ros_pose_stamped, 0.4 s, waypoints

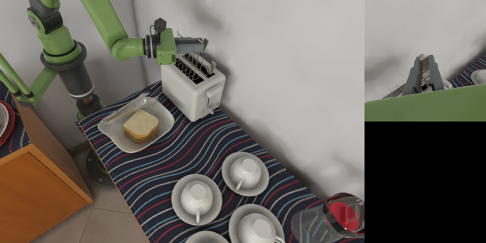R 540 -91 1093, 96 27 -4, 27 -96 -4, 16. Camera 543 -646 1464, -6 59 -81, 99 13 2
pose: {position: {x: 0.5402, y: -0.0907, z: 1.0933}, orientation: {x: -0.715, y: -0.084, z: -0.686, w: 0.108}}
gripper: {position: 0.0164}

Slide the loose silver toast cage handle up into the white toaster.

pose: {position: {x: 0.5491, y: -0.0815, z: 1.0793}, orientation: {x: -0.715, y: -0.084, z: -0.685, w: 0.108}}
gripper: {position: 0.0000}
